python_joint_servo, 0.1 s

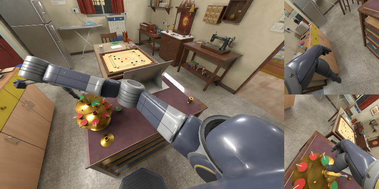R joints -24 89 -61 42 30 -97 56, 596 129 1081, -1 -14 -99, 100 -10 0, 33, tips 15 13 124, 15 80 126, 6 43 74, -10 40 66, -21 39 60. L joints 88 60 -52 84 63 -83 -18, 429 557 983, 0 0 -100, -100 -9 0, 96, tips 15 12 123, 21 -106 124, 4 -106 125, -13 -107 122, -28 -104 102. Torso joints 582. Base. Head -25 45. Camera 107 -31 1446, 64 -30 -71, -42 -91 0
right.servo_j([-0.411, 1.557, -1.066, 0.729, 0.526, -1.689, 0.978])
right.gripper.move(0.033)
right.move_thumb(0.015, 0.013, 0.124)
right.move_index(0.015, 0.080, 0.126)
right.move_middle(0.006, 0.043, 0.074)
right.move_ring(-0.010, 0.040, 0.066)
right.move_little(-0.021, 0.039, 0.060)
left.servo_j([1.543, 1.039, -0.914, 1.463, 1.098, -1.443, -0.315])
left.gripper.move(0.096)
left.move_thumb(0.015, 0.012, 0.123)
left.move_index(0.021, -0.106, 0.124)
left.move_middle(0.004, -0.106, 0.125)
left.move_ring(-0.013, -0.107, 0.122)
left.move_little(-0.028, -0.104, 0.102)
torso.move(0.582)
base.move(0.000, 0.000, 0.000)
head.move(-0.435, 0.784)

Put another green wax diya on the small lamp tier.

right.servo_j([-0.384, 1.603, -1.042, 0.605, 0.530, -1.601, 0.861])
right.gripper.move(0.034)
right.move_little(-0.021, 0.039, 0.059)
left.servo_j([1.542, 1.040, -0.914, 1.463, 1.098, -1.443, -0.314])
